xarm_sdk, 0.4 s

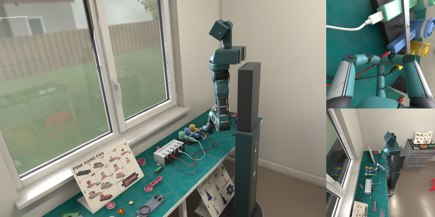R 287 -134 807, 54 -21 -82, 36 -82 45, 0, tips 0 -9 137, 5 3 135, -9 5 137. Base. Camera -493 1473 1803, 55 -75 -37, -83 -55 -10
arm.set_servo_cartesian([287.0, -134.3, 807.2, 151.3, -21.5, 35.1])
arm.set_gripper_position(2)
arm.move_thumb(0.0, -9.4, 136.9)
arm.move_index(5.1, 2.9, 134.6)
arm.move_middle(-8.7, 5.0, 136.7)
base.move(0.0, 0.0, 0.0)

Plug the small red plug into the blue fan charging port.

arm.set_servo_cartesian([293.0, -132.2, 805.8, 151.3, -21.5, 34.6])
arm.set_gripper_position(0)
arm.move_thumb(0.0, 1.5, 128.9)
arm.move_index(-4.9, -3.1, 125.6)
arm.move_middle(5.3, -3.0, 125.6)
base.move(-0.1, 0.0, 0.0)
